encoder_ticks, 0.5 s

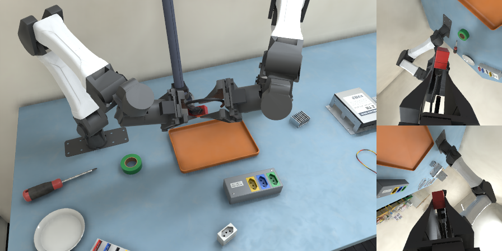R joints 31 -24 135 10 32 11, 219 -30 997, -5 96 -27, -80 13 59, 24. L joints 33 4 97 51 19 -24, 249 -7 1030, -38 -88 -29, 80 -16 -57, 33. Camera 744 -199 1554, -64 20 -74, 31 95 -1
2404,1773,3586,2156,2414,2173,24,2423,2098,3150,2628,2268,1773,33

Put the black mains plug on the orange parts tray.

2404,1773,3587,2156,2414,2173,14,2455,2098,3183,2546,2282,1844,29
